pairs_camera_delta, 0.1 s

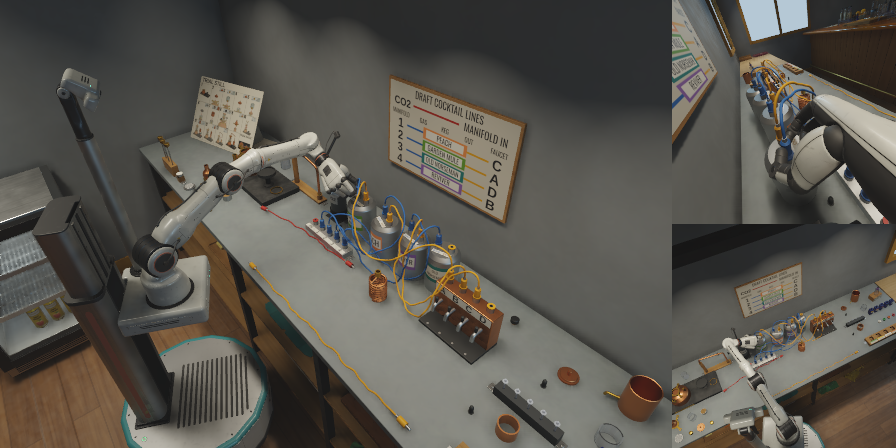R 103 -130 1851, 77 52 38, 1 58 -82, 1, tips 29 51 151, 26 82 154, 9 64 89, -14 60 80, -31 59 72. Base. Camera 2029, -6 -79 -61

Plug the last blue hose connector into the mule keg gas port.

position x=-1 y=+17 z=+14 rotation rx=-0.2 ry=-0.4 rz=+0.8 grip=-1 thumb thumb_x=+0 thumb_y=+30 thumb_z=-15 index index_x=+6 index_y=-27 index_z=-17 middle middle_x=+0 middle_y=+0 middle_z=+0 ring ring_x=+0 ring_y=+0 ring_z=+0 little little_x=+1 little_y=-1 little_z=+0 | base forward=+0 left=+0 turn_left=+0.0
